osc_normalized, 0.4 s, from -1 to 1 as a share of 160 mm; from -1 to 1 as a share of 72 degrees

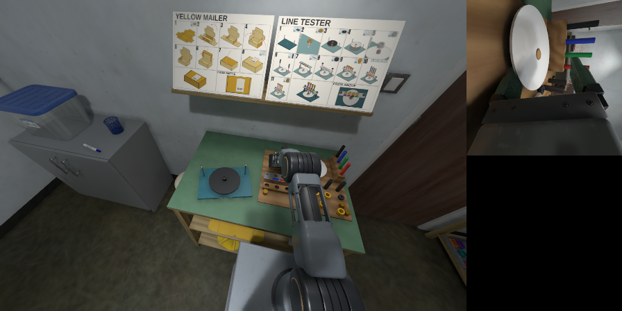R 667 -71 63, 39 -86 -33, 14 -30 95, 84. Base. Camera 17 184 774, 65 15 -74, 22 -98 0

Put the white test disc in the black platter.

[0.005, -0.001, -0.001, 0.000, 0.000, 0.000, 0.07, 0.000, 0.000, 0.000]
